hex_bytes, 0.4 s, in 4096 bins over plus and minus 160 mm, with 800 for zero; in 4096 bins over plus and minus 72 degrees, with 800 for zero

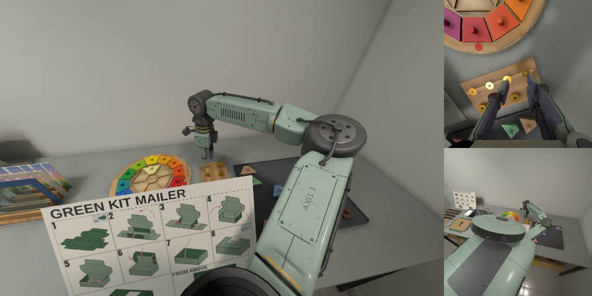R -65 455 478, -1 100 1, 19 0 98, 34. Base. Camera 1342, 0 64 77, 100 0 0

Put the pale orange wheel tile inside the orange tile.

4138B282E8067F964EB70800800800
